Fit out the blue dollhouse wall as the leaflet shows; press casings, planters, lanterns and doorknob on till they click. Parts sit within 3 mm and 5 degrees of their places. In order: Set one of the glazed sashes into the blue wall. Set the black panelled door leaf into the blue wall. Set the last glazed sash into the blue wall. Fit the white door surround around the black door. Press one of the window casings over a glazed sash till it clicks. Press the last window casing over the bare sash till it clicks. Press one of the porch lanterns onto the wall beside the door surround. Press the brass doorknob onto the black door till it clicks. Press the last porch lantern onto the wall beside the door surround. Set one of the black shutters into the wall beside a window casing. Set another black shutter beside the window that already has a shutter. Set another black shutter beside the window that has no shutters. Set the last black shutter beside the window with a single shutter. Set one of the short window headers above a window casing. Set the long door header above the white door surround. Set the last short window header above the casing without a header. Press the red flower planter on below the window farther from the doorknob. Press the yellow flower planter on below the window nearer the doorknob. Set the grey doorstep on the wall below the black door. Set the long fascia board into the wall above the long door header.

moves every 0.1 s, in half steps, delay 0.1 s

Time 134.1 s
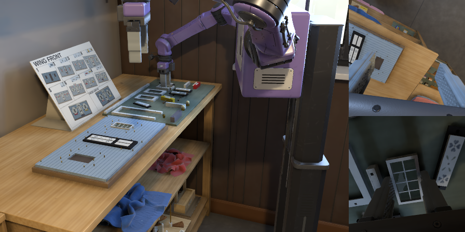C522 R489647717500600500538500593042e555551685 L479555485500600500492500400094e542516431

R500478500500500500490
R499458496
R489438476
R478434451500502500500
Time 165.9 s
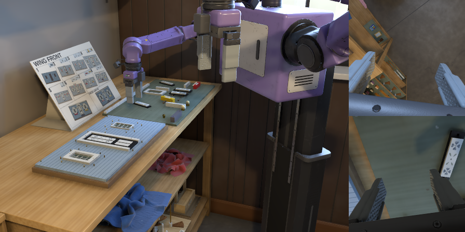C522 R458635636499600499537501593069e532566671 L522555443500600500539500408094e603516425

R536502631
R536502631502498499500
R535502632
R535502632
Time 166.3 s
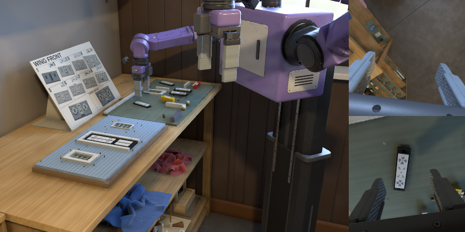C522 R465636659500600499536501593069e546568672 L522555443500600500539500408094e603516425

R534502630
R534500626
R534500618
R531500604
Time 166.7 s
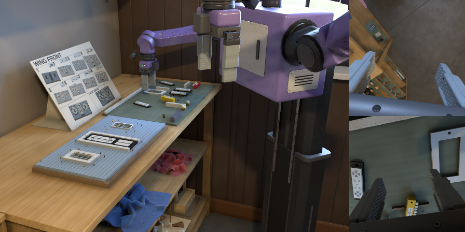C522 R471636681500600499536501593069e553567672 L522555443500600500539500408094e603516425

R524500585
R517500564
R511500543
R506500521
